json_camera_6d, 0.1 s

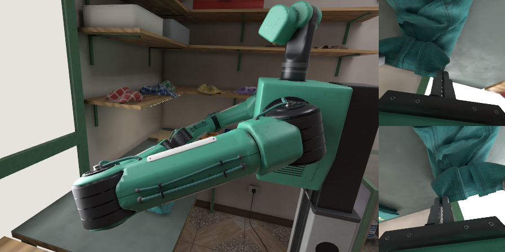R -167 192 988, -67 67 33, -32 14 -94, 5. L -209 226 857, -60 64 49, -33 36 -87, 2. Base. Camera 1387, 5 -96 -28
{"right": {"position": [-0.167, 0.192, 0.988], "rotation": [0.671, 0.731, -0.125, -0.325, 0.138, -0.936], "gripper": 0.005}, "left": {"position": [-0.209, 0.226, 0.857], "rotation": [0.731, 0.682, 0.008, -0.328, 0.362, -0.873], "gripper": 0.002}, "base": [0.000, 0.000, 0.000]}

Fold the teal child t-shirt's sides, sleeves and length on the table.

{"right": {"position": [-0.147, 0.199, 0.983], "rotation": [0.638, 0.762, -0.114, -0.328, 0.135, -0.935], "gripper": 0.007}, "left": {"position": [-0.190, 0.234, 0.851], "rotation": [0.711, 0.703, 0.030, -0.324, 0.365, -0.873], "gripper": 0.000}, "base": [0.000, 0.000, 0.000]}
